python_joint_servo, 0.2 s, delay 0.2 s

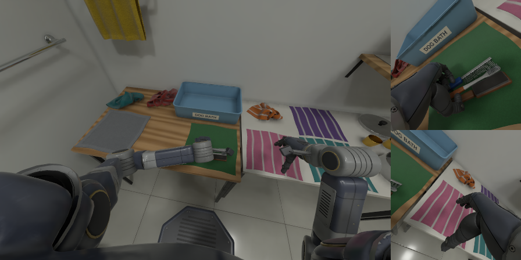R joints 73 29 -58 129 30 -102 9, 400 -282 143, 0 0 -100, 100 -2 0, 96, tips 15 -12 123, 21 106 124, 4 106 125, -13 107 122, -28 104 102. L joints 25 43 -91 101 7 -89 76, 442 19 11, 0 0 -100, -100 -8 0, 15, tips 17 -25 107, 18 -68 108, 6 -43 74, -10 -41 63, -22 -40 57. Torso joints 504. Base. Head 10 52. Camera 107 12 618, 61 11 -79, 17 -98 0
right.servo_j([1.283, 0.500, -1.020, 2.250, 0.523, -1.773, 0.152])
right.gripper.move(0.096)
right.move_thumb(0.015, -0.012, 0.123)
right.move_index(0.021, 0.106, 0.124)
right.move_middle(0.004, 0.106, 0.125)
right.move_ring(-0.013, 0.107, 0.122)
right.move_little(-0.028, 0.104, 0.102)
left.servo_j([0.429, 0.745, -1.587, 1.771, 0.120, -1.561, 1.334])
left.gripper.move(0.015)
left.move_thumb(0.017, -0.025, 0.107)
left.move_index(0.018, -0.068, 0.108)
left.move_middle(0.006, -0.043, 0.074)
left.move_ring(-0.010, -0.041, 0.063)
left.move_little(-0.022, -0.040, 0.057)
torso.move(0.504)
base.move(0.000, 0.000, 0.000)
head.move(0.176, 0.906)

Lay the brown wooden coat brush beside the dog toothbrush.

left.servo_j([0.432, 0.757, -1.575, 1.792, 0.138, -1.572, 1.311])
left.gripper.move(0.018)
left.move_thumb(0.016, -0.023, 0.107)
left.move_index(0.017, -0.070, 0.108)
left.move_middle(0.006, -0.044, 0.073)
left.move_ring(-0.010, -0.040, 0.066)
left.move_little(-0.021, -0.039, 0.059)
head.move(0.178, 0.904)
